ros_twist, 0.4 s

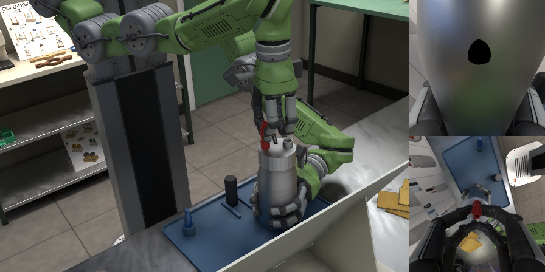R 628 38 222, 0 0 -100, -96 27 0, 11, tips 19 -13 146, 18 14 146, -18 4 146, -18 -7 146. L 642 1 49, 22 -97 -13, -98 -22 0, 31, tips 18 26 143, 18 -21 144, -18 -21 143, -18 22 143. Base. Camera 1205 -391 638, -78 38 -50, 48 87 -9

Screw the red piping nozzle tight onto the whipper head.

right_twist: {linear: {x: 0.025, y: -0.023, z: -0.002}, angular: {x: 0.00, y: -0.02, z: -2.01}}
right_gripper: {position: 0.000}
right_thumb: {thumb_x: 0.000, thumb_y: 0.000, thumb_z: 0.000}
right_index: {index_x: 0.000, index_y: 0.000, index_z: 0.000}
right_middle: {middle_x: 0.000, middle_y: 0.000, middle_z: 0.000}
right_ring: {ring_x: 0.000, ring_y: 0.000, ring_z: 0.000}
left_twist: {linear: {x: 0.000, y: 0.000, z: 0.000}, angular: {x: 0.00, y: 0.00, z: 0.00}}
left_gripper: {position: 0.016}
left_thumb: {thumb_x: 0.000, thumb_y: 0.000, thumb_z: 0.000}
left_index: {index_x: 0.000, index_y: 0.000, index_z: 0.000}
left_middle: {middle_x: 0.000, middle_y: 0.000, middle_z: 0.000}
left_ring: {ring_x: 0.000, ring_y: 0.000, ring_z: 0.000}
cmd_vel: {linear: {x: 0.000, y: 0.000}, angular: {z: 0.000}}
